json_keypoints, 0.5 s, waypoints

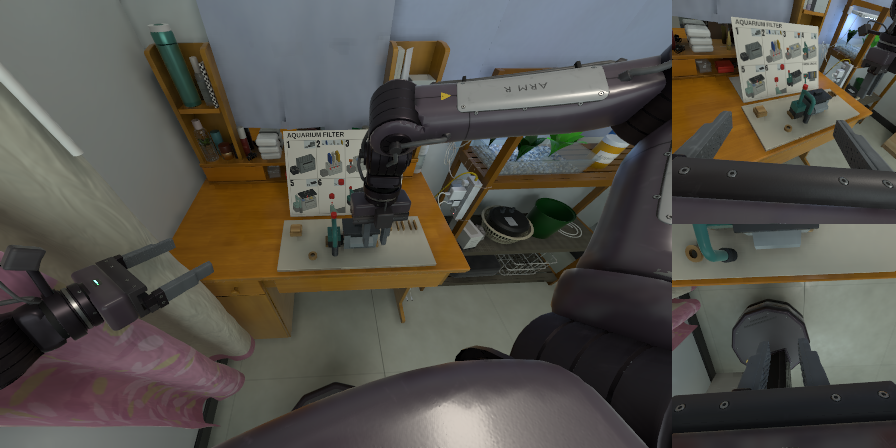R 399 -216 211, -9 1 -100, -24 -97 1, 30. L 422 152 290, 58 -76 -30, -76 -63 14, 110. Base. Camera 128 -26 620, 63 -22 -74, -33 -94 0
{"right": {"points": [410.2, -217.3, 330.9, 404.8, -191.5, 211.3, 393.0, -239.7, 211.7]}, "left": {"points": [353.0, 242.7, 326.1, 372.6, 110.5, 298.5, 471.7, 192.9, 280.8]}, "base": [0.0, 0.0, 0.000]}

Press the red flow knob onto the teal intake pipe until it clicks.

{"done": true}
